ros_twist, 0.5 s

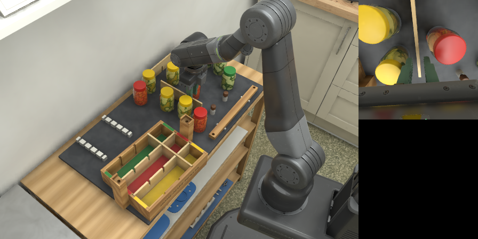R 483 -207 91, 0 0 -100, -21 -98 0, 21. Base. Camera 158 679 1056, 25 -59 -77, -91 -42 3

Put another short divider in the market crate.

twist: {linear: {x: -0.001, y: 0.001, z: -0.052}, angular: {x: 0.00, y: 0.00, z: 0.00}}
gripper: {position: 0.013}
cmd_vel: {linear: {x: 0.000, y: 0.000}, angular: {z: 0.000}}
